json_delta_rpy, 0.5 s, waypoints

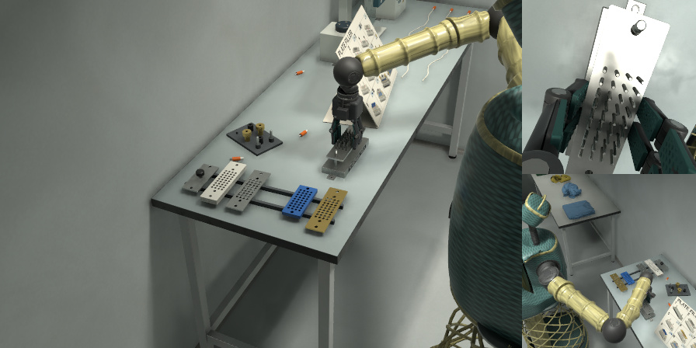R 616 -410 72, 0 -1 -100, -100 0 0, 56. Base. Camera 13 1145 1140, 41 -70 -58, -88 -47 -5

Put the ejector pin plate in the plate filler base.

{"arm": {"position": {"x": -0.7, "y": -0.2, "z": -11.8}, "rotation": {"roll": 0.3, "pitch": -0.3, "yaw": -0.2}, "grip": 0.42}}
